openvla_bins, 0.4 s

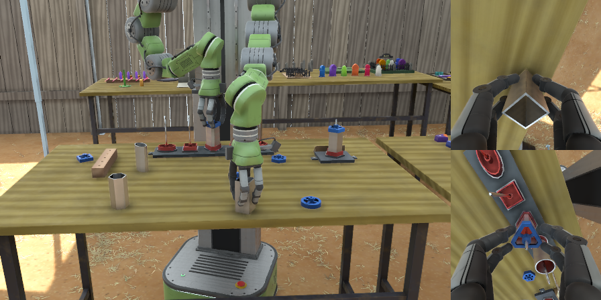R -45 -98 1490, 2 95 31, 43 -29 86, 40, tips 17 -24 146, 18 32 148, -18 34 147, -18 -32 147. L 49 115 1071, 1 95 31, 30 29 -91, 20, tips 18 17 147, 18 -18 147, -18 -18 147, -18 18 147. Base. Camera 478, -2 -95 -31

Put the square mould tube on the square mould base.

110 101 110 128 131 129 128 128 120 128 128 132 128 128 130 128 128 125 128 127 119 127 128 128 128 0 128 114 122 128 147 118 128 147 118 128 110 118 128 128 128
